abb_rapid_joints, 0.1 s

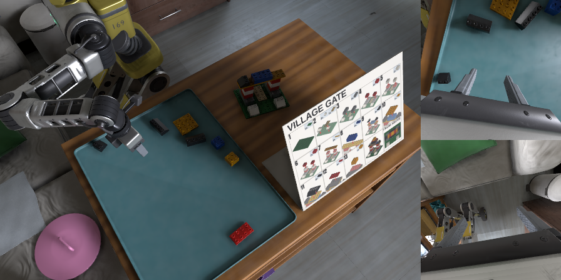R joints 43 97 -22 128 -73 103 -144, 281 -370 887, 0 0 -100, 0 -100 0, 110. L joints 94 16 71 120 70 98 52, 102 519 883, -16 -3 -99, -19 98 0, 62. Torso joints 238. Base. Camera 163 1066 1735, -25 -44 -86, -83 55 -4
T_ROB_R: MoveAbsJ [42.7,97.2,-22.2,127.8,-72.7,102.9,-144.2], vmax, fine, tool0;
T_ROB_R: g_MoveTo 110.0;
T_ROB_L: MoveAbsJ [94.3,16.2,71.0,119.7,70.0,97.7,51.9], vmax, fine, tool0;
T_ROB_L: g_MoveTo 61.7;
Set_torso [237.8];
Set_base [0.0,0.0,0.0];

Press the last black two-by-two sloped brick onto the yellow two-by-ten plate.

T_ROB_L: MoveAbsJ [94.2,6.9,73.5,119.4,69.5,98.2,65.4], vmax, fine, tool0;
